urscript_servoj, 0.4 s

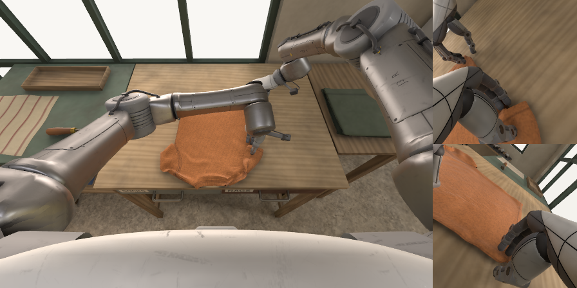R joints 87 29 -135 47 -158 -52 -111, 709 -165 821, 1 12 -99, 7 99 12, 26, tips 15 29 134, 25 72 136, 7 72 135, -12 73 132. L joints 61 11 -70 87 -140 84 -111, 482 -146 825, -25 7 -97, -93 25 26, 36, tips 14 -25 134, 24 -77 136, 7 -77 135, -12 -77 131. Torso joints 763. Base. Head 0 59. Camera 125 -1 1446, 51 0 -86, 0 -100 0
servoj([1.5194, 0.5064, -2.3649, 0.8139, -2.7652, -0.9002, -1.9341]) # right
rq_move(190) # right
set_thumb([0.015, 0.029, 0.134]) # right
set_index([0.025, 0.072, 0.136]) # right
set_middle([0.007, 0.072, 0.135]) # right
set_ring([-0.012, 0.073, 0.132]) # right
servoj([1.0703, 0.1862, -1.2140, 1.5198, -2.4482, 1.4680, -1.9420]) # left
rq_move(167) # left
set_thumb([0.014, -0.025, 0.134]) # left
set_index([0.024, -0.077, 0.136]) # left
set_middle([0.007, -0.077, 0.135]) # left
set_ring([-0.012, -0.077, 0.131]) # left
set_torso([0.763])
set_base([0.000, 0.000, 0.0000])
set_head([0.0012, 1.0283])

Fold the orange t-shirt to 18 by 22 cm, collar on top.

servoj([1.5198, 0.5063, -2.3648, 0.8190, -2.7638, -0.8956, -1.9361]) # right
rq_move(201) # right
set_thumb([0.015, 0.032, 0.134]) # right
set_index([0.025, 0.068, 0.136]) # right
set_middle([0.007, 0.069, 0.135]) # right
set_ring([-0.012, 0.070, 0.132]) # right
servoj([1.0691, 0.1833, -1.2157, 1.5186, -2.4499, 1.4675, -1.9401]) # left
rq_move(179) # left
set_thumb([0.015, -0.029, 0.134]) # left
set_index([0.024, -0.074, 0.136]) # left
set_middle([0.007, -0.074, 0.135]) # left
set_ring([-0.012, -0.074, 0.131]) # left
